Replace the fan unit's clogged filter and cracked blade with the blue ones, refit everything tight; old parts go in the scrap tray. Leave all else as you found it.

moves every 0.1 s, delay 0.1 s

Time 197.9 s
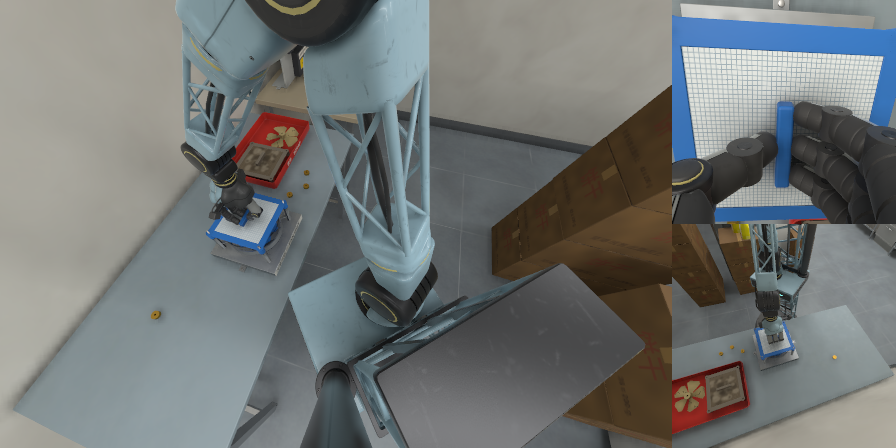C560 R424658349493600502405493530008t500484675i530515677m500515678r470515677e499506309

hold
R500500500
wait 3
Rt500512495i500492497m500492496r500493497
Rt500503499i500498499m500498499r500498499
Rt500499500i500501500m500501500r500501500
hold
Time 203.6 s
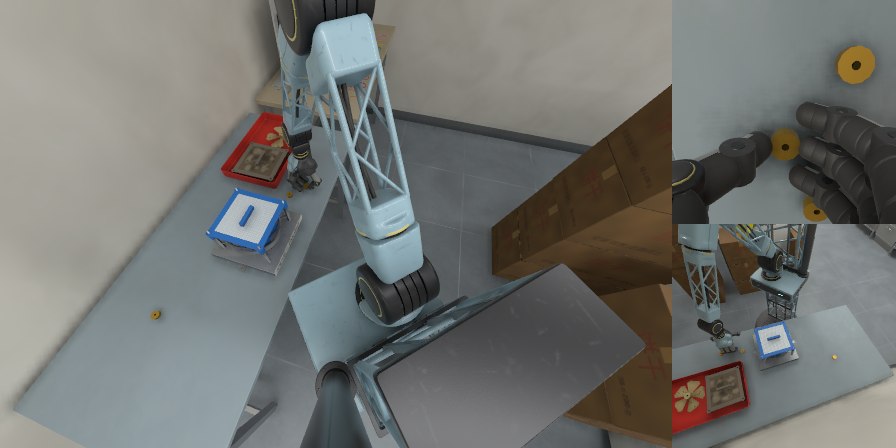C560 R467696411500600500408500538021t500478674i530517676m500522677r470515676e495529356

Rm500490498
hold
R500494500
R500481500
R500463500500499501500i500499500m500487496r500499500
R500448499500498502500e517473469
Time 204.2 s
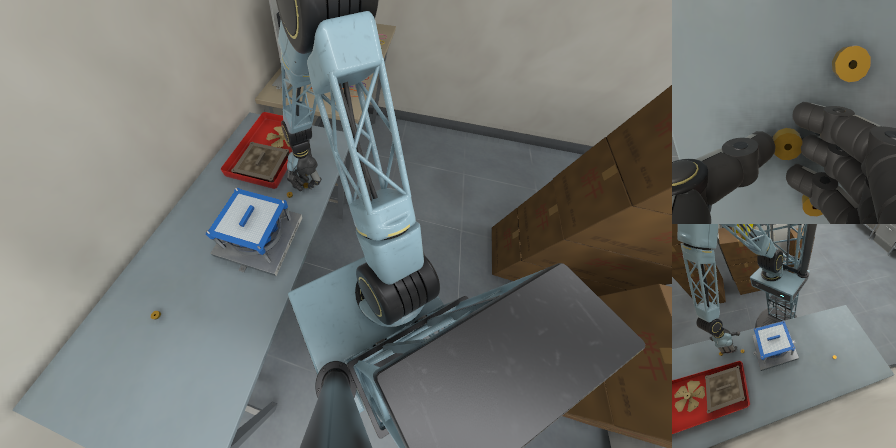C560 R467693411500600500408500538021t500480674i530516676m500525679r470514676e496527354

R500439497500498502500i500498500m500485496r500498500e520470462
R498434494500498502500
R496434487500498501500
R494437477500498501500
R490447464500498502500
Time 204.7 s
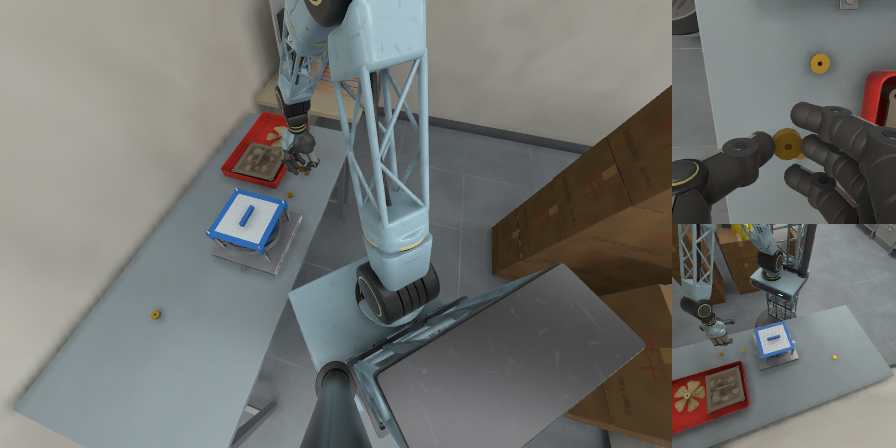C560 R466663409497600501406497535021t500481674i530514676m500525679r470512676e506512335

R486459452500498502500t500509497m500484495
R484474444500498502500
R482488439500498501500
R484497442500498501500
R486500450500498501500
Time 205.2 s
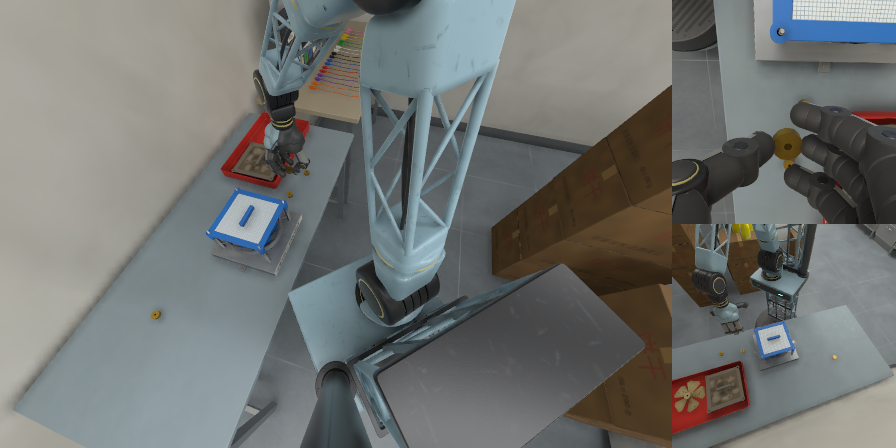C560 R459644385493600503405493532021t500480675i530514676m500524679r470512676e516502310

R489500460
R492500469499499501500
R495500480
R497500491
hold
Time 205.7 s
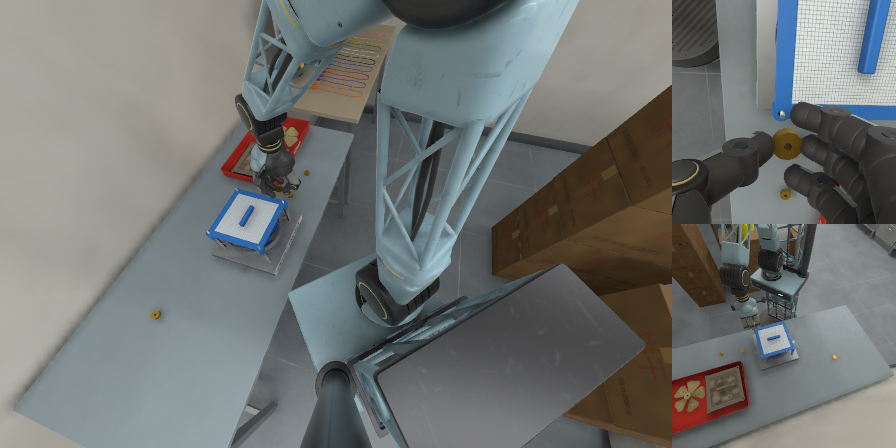C560 R454644365492600503405492530021t500480675i530514676m500524679r470512676e520500300

hold
hold
R501509500500500502500
R501518500501500503500
R502522500
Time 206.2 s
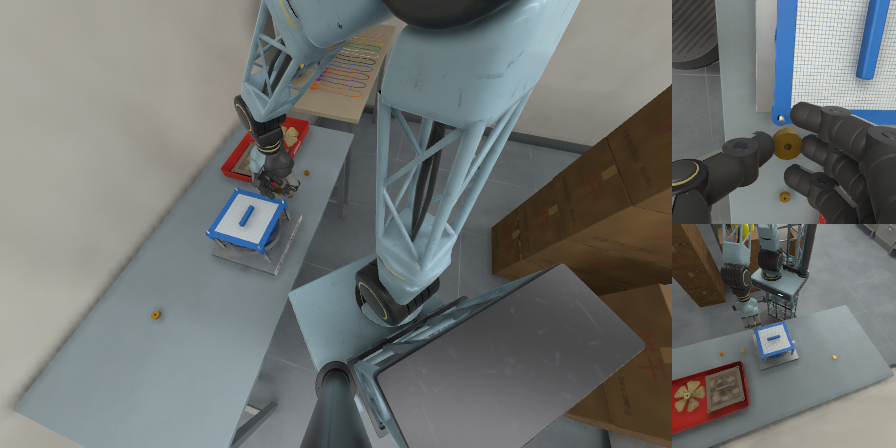C560 R454645365491600502405491530021t500480675i530514676m500524679r470512676e519500300

R501518500501500502500
R501511499
hold
R500500500t500509498i500499500m500483494r500499500
hold
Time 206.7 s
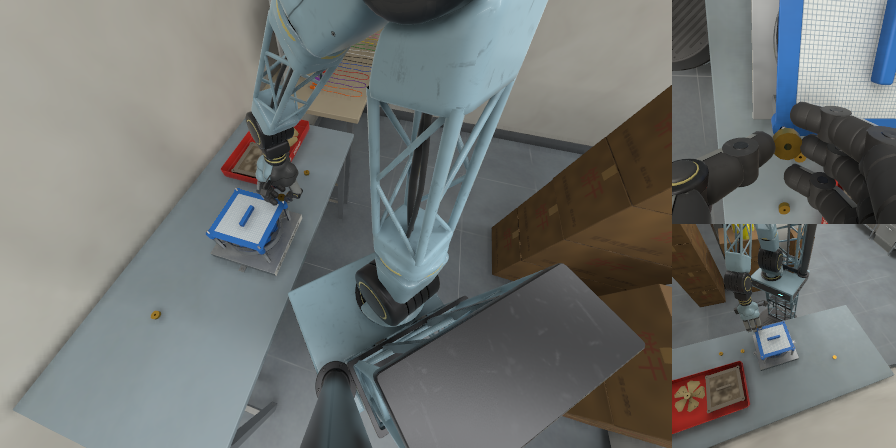C560 R454653365488599503405488530021t500480675i530514676m500524679r470512676e517501304

hold
R500500500
R499502500t500511496i500499500m500483494r500499500
R499504500
R500505500
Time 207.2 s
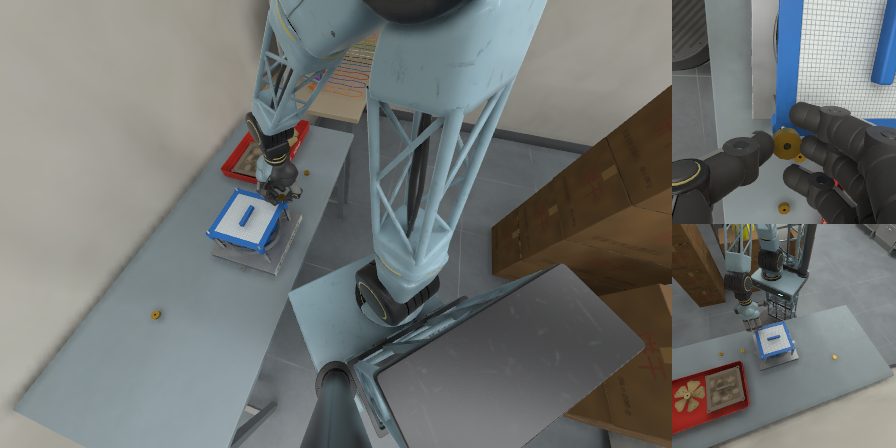C560 R454653365488599504405488530021t500480676i530513676m500524679r470511676e517501304

R501505500
R501505500
R500506500
R500506499
R500506499
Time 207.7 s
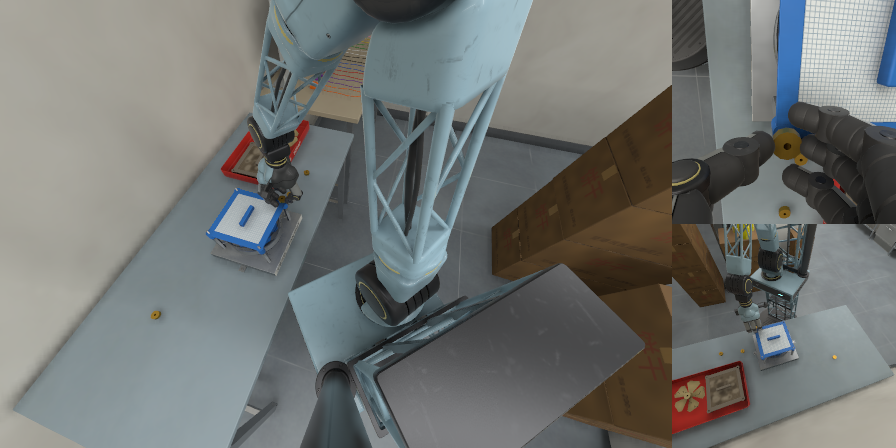C560 R454656365488599503405488530020t500480676i530512676m500524679r470510676e515502306

R500506500
R500505499
R500499500t500509497m500481494
R500499500
hold
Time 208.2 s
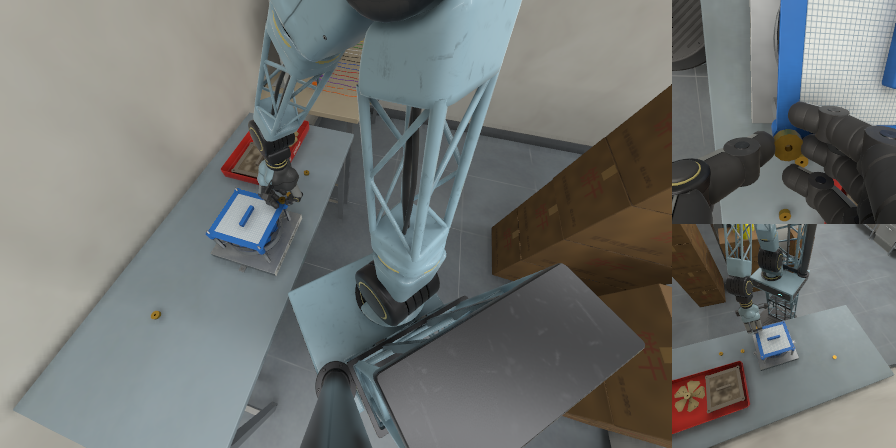C560 R454657365488599504405488530020t500481675i530512676m500524679r470510676e515502307

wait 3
R500500499t500507498m500487496
Rt500502499m500496499
Rt500499500m500501500
Ri500501500r500501500
Rt500499500i500502500r500502500
R499500497t500499500m500500499
R492499481499500496500t500496500i500504500m500503500r500504500
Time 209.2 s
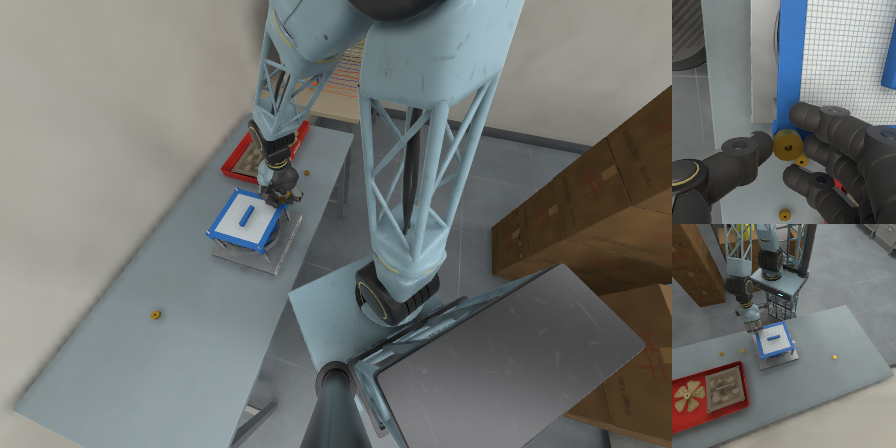C560 R454657365488599503405488530024t500479676i530513676m500526679r470511676e515502307

R488497466498500493500t500492500i500510501m500507499r500511501
R499498466t500489500i500514502m500509500r500517502
R516501475i500513502m500505499r500515502
R524501509499500499500i500509501m500501500r500511501
R522500539m500498500r500505500
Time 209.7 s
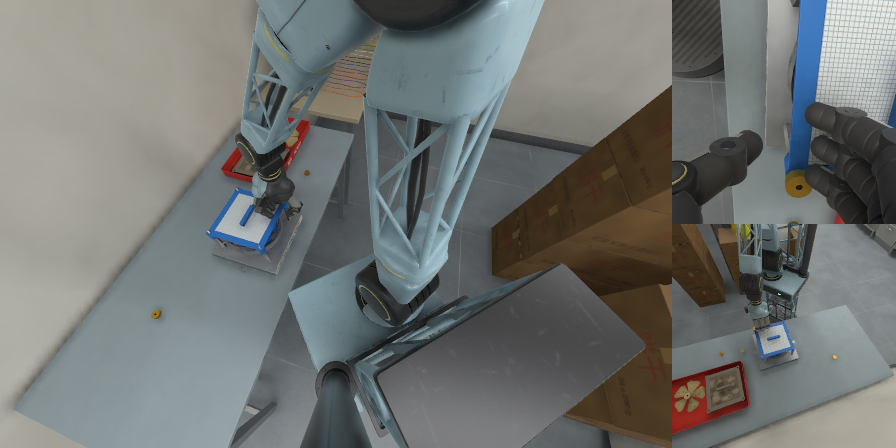C560 R455656353494600502405494529041t500469676i530527678m500534678r470536679e516501302

R520502556m500497500r500494499
R515502553r500490499
R492502533m500487498r500493499
R467503509r500495500
R460503476i500494500m500498500
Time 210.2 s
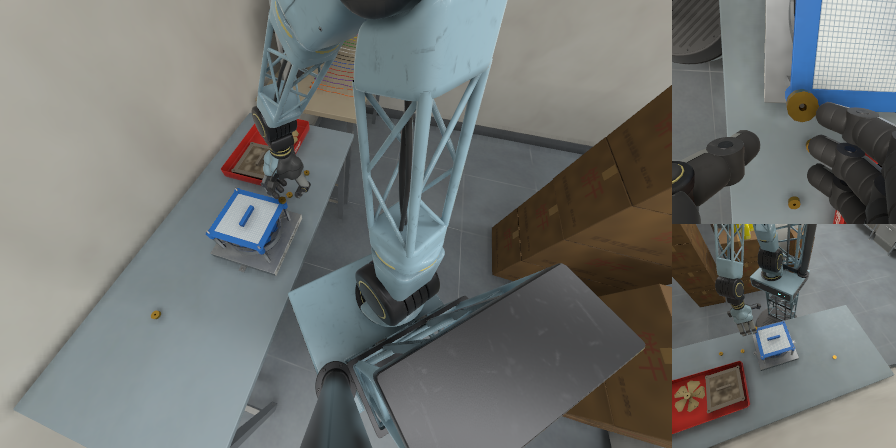C560 R456657373494600501405494529040t500467676i530533678m500531678r470533678e513503311

R474499454i500498500m500501500
R505498448t500502500
R526499459t500506499
R532500496t500502500i500501500
R526500532
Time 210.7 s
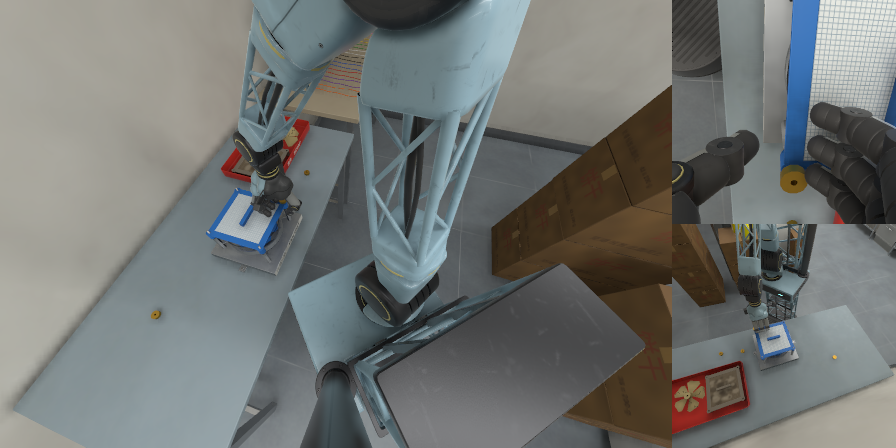C560 R455657354495600502405495529040t500467676i530530678m500531678r470536679e514501303

R520502554r500488498
R516501553r500486497
R493503533m500490499r500496499
R466503508i500493500
R459503476i500495500m500498500r500502501
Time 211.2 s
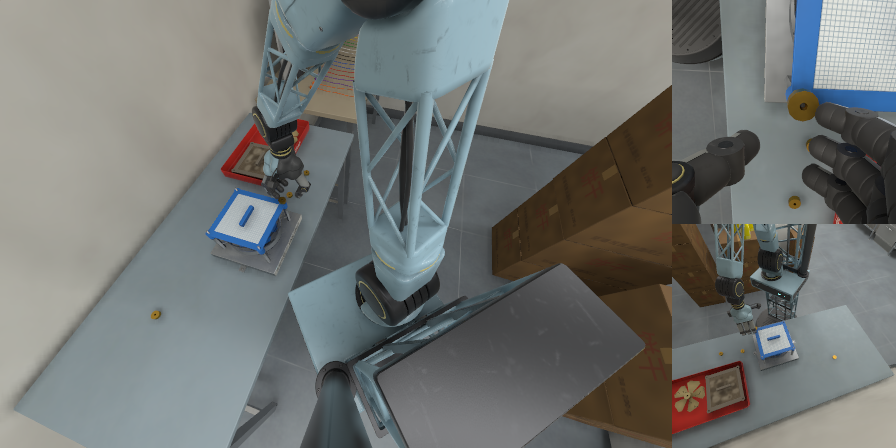C560 R456657372494600501405494529041t500467676i530533678m500531678r470529677e513503310

R474499455i500498500
R506499449
R526499459t500506499
R532500496t500502499i500501500
R526499531t500501500m500501500
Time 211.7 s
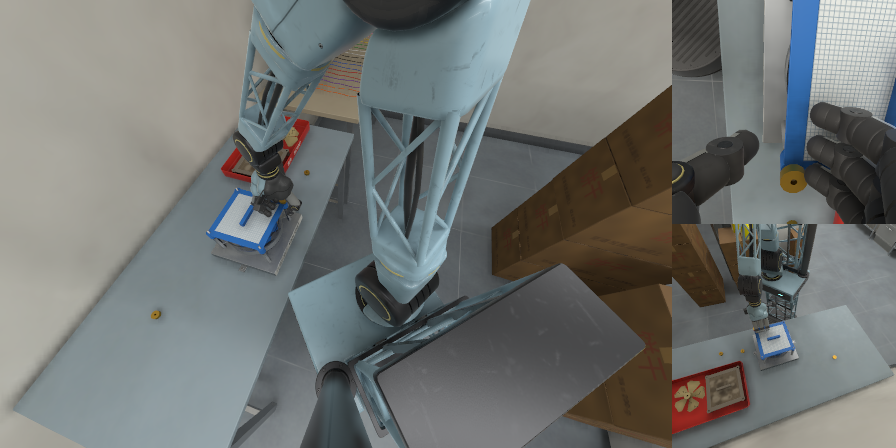C560 R455657354495600502405495529040t500467676i530530678m500530678r470536679e514501303

R520502554r500489498
R516502553r500487497
R493504533m500492500r500496499
R465504508500501499500i500493500m500496500r500499500
R459503476m500499500r500502501
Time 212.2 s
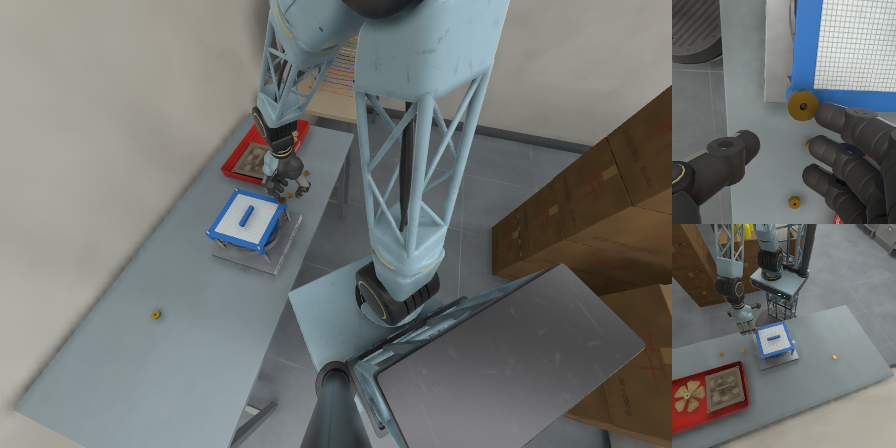C560 R456656372494600501405494529040t500467676i530533678m500531678r470529677e513503310

R474499455
R506498449i500499500
R526499460t500506499i500501500
R532500496t500502499
R526500531
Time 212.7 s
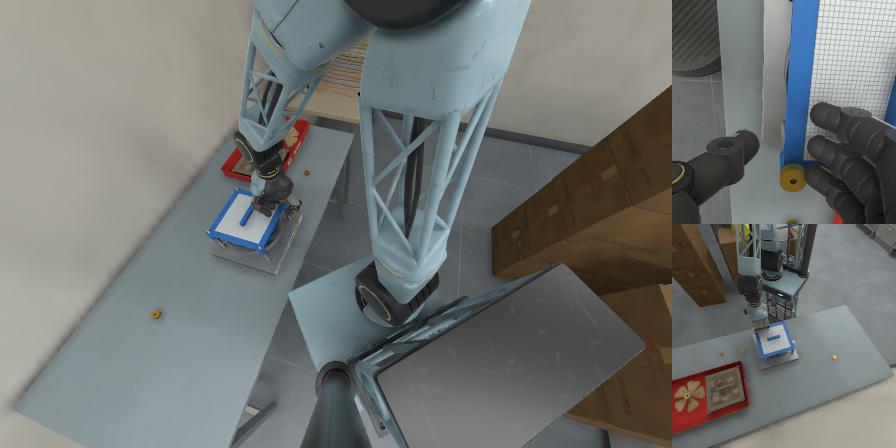C560 R455657354495600502405494529040t500467676i530530678m500530678r470535679e514501303

R520502554r500490498
R515502553r500488498
R492504533m500493500r500496499
R465503508i500494499r500499500
R459503476i500496500m500499500r500501500
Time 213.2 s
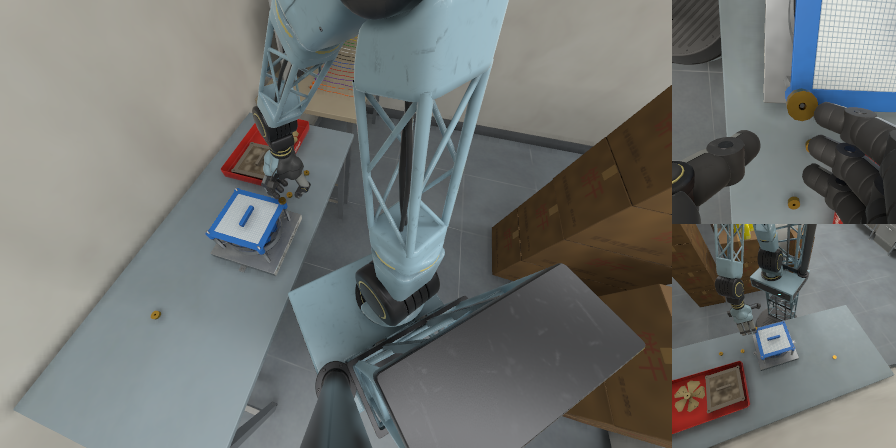C560 R456657372494600501405494529040t500467676i530532678m500531678r470529678e513503310

R475499455i500498500
R506499449i500499500r500501500
R526500459t500506499
R533500496t500502500
R526499532
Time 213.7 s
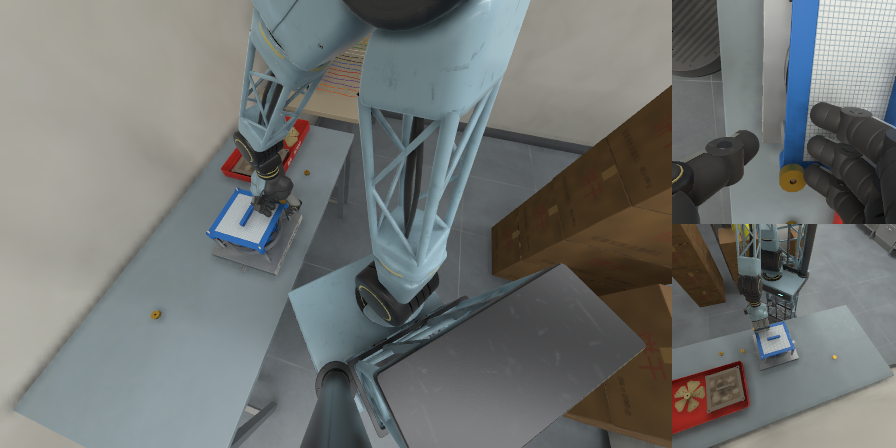C560 R455657354495600502405494529040t500467676i530530678m500530678r470534679e514501303

R520502554r500491499
R515504553r500492500
R492504533m500494500r500498500
R465503508
R459503476m500499500
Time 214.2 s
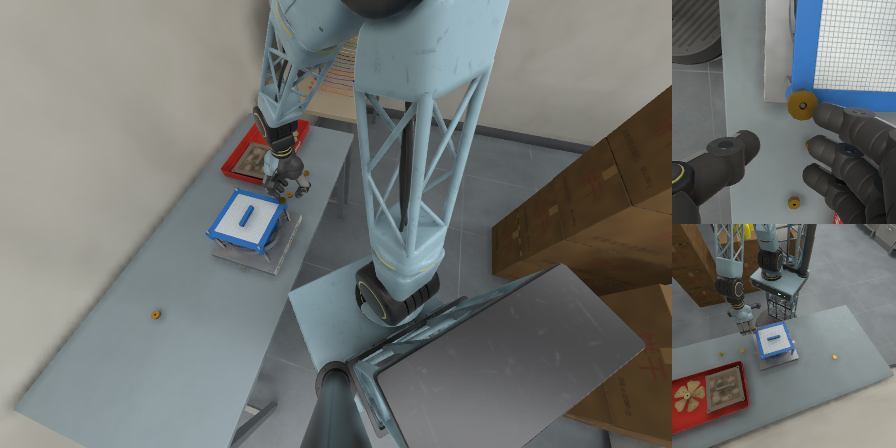C560 R456656372494600501405494529040t500467676i530531678m500530678r470529678e513503310

R475500455r500501500
R505498449
R524500460t500505499
R531500497
R526499532t500501500
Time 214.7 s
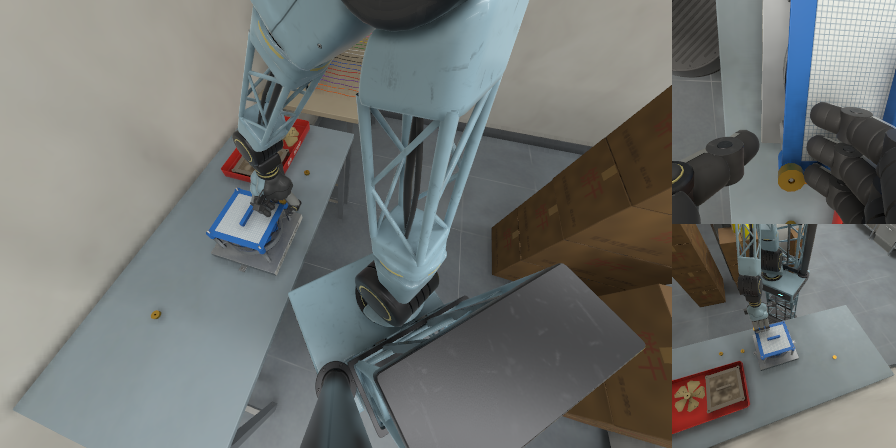C560 R454657354495600502405495529040t500467676i530530678m500530678r470533678e514501303

R520501554m500501500r500493499
R514503553r500494499
R493504534m500496500r500498500
R467502508e478506512
R461503475m500499500
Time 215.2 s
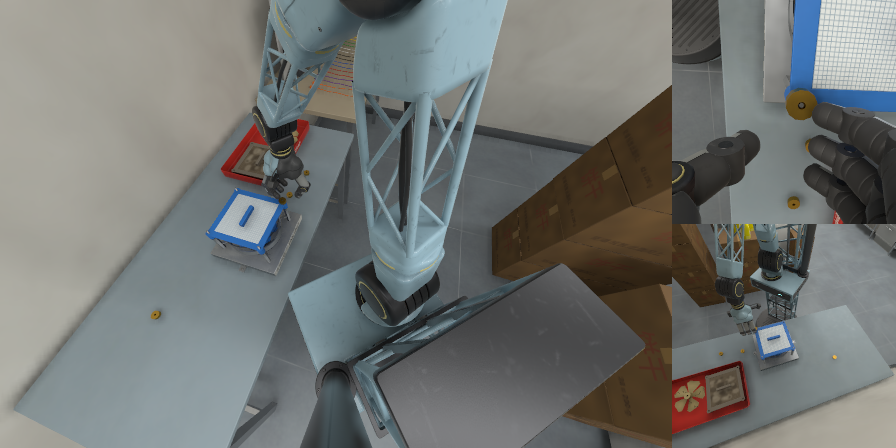C560 R456657372494600501405494529041t500467676i530531678m500531678r470530678e513503310

R474499458
R501499474
R515500500t500505499
R518501513
Rt500501500
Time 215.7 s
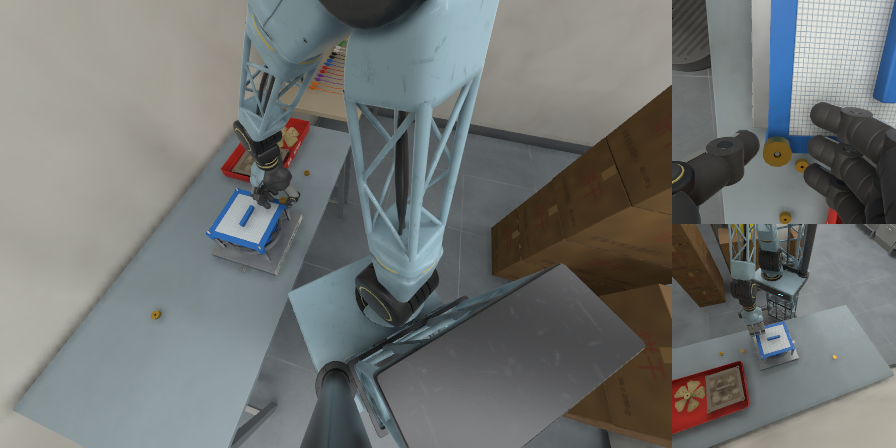C560 R453657364495600502405495530040t500467676i530530678m500531678r470530678e511503307

hold
hold
hold
hold
R501503500t500502500i500498500m500498500r500498500
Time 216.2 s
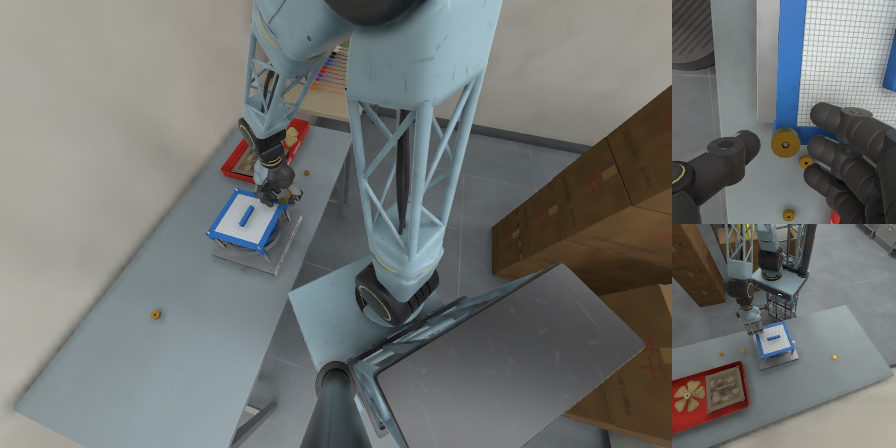C560 R453657365495600501405495530040t500467676i530530678m500531678r470530678e511503307

R502505500t500506500i500495500m500495500r500495500
R502504500t500509500i500492500m500491500r500491500
R501502500500501500500t500511500i500490500m500489500r500489500
R501500500t500508500i500493500m500493500r500493500
Rt500503498i500500499m500498498r500500499
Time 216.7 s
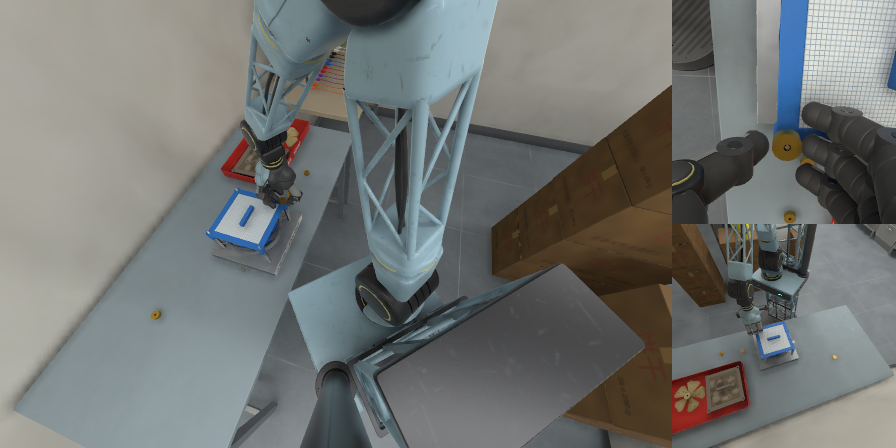C560 R454658365495600502405495530025t500476676i530522678m500525679r470521678e511503308

Rt500508495i500499498m500495497r500499498
R501500500500502500500t500515492i500495497m500490496r500495497
R501500500500509500500t500516493i500493497m500488496r500493497
R500499499500519500500t500516494i500492498m500485496r500492498
R499499499500529500500t500512496i500496499r500496499
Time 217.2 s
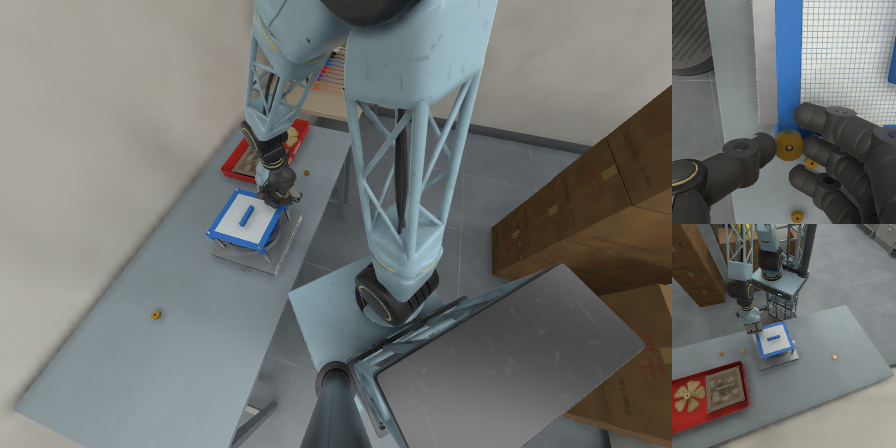C560 R454659365495600502408495538020t500482673i530516675m500525678r470515675e510503308

R499499499500537500500t500507498i500500501m500487497r500500501
R498500500500541500500i500501501m500486496
R498500500500542500500t500509496i500500501m500484495r500500501
R498501500500538499500t500513495i500497499m500482494r500498499
R497501499500528500500t500515494r500496499
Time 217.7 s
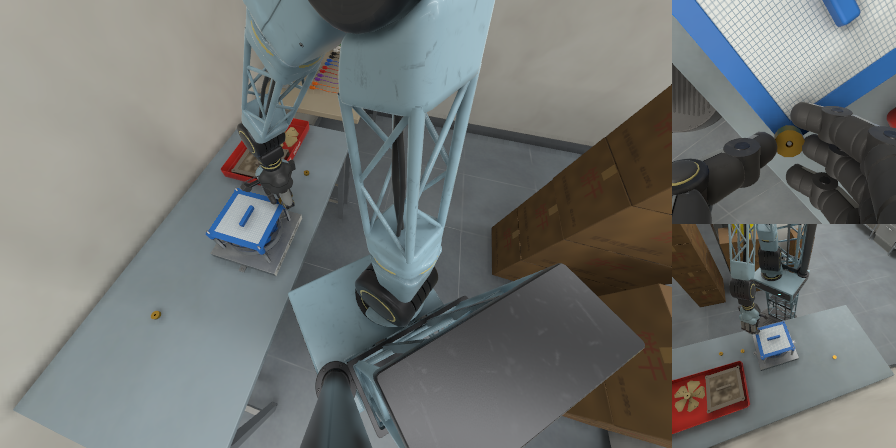C560 R454658364497600504450495587020t500482674i530514675m500525679r470513676e509503306

R496501499500519500500
R497500500500515500500t500516493i500497499m500482494r500497499
R498501500500514500500t500516494
R498501500501514500500i500498500m500481494
R499501501501514500500r500499500
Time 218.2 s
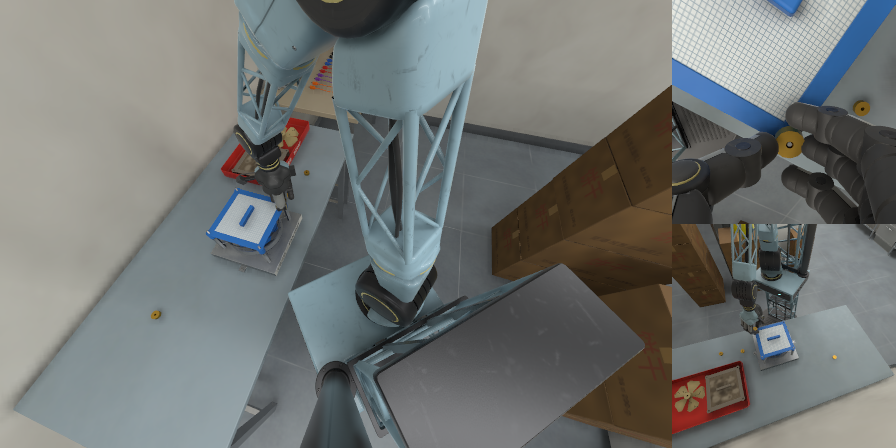C560 R454658364499600505481495598018t500483673i530510674m500525679r470509674e507503305

R499501501500515500500m500480494
R499501501500525500500
R498501502500536500500
R498501502500534500500
R499501502500525500500
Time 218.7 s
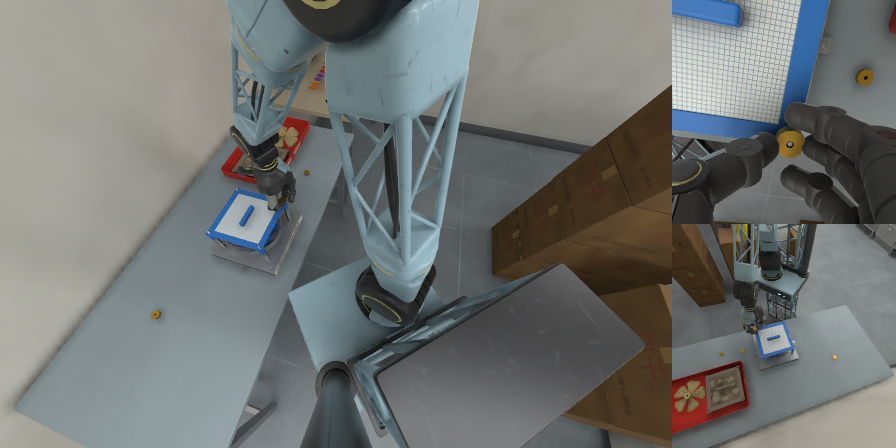C560 R453658364501600505523495597018t500484674i530509674m500526679r470509674e506503304

R500501502500518500500
R500501502500515500500
R500501502500515500500
R501501502500515500500
R501501502500517499500
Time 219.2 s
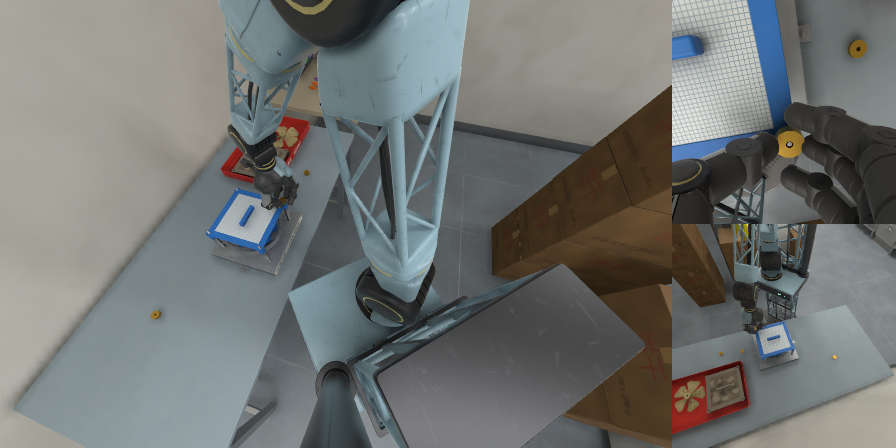C560 R453658364502600504552495585018t500483674i530509674m500525679r470509674e504503304

R501501502500527499500
R500502502501537499500
R501502502501529500500t500515494m500479492
R502501502500513500500
R502501502500503500500
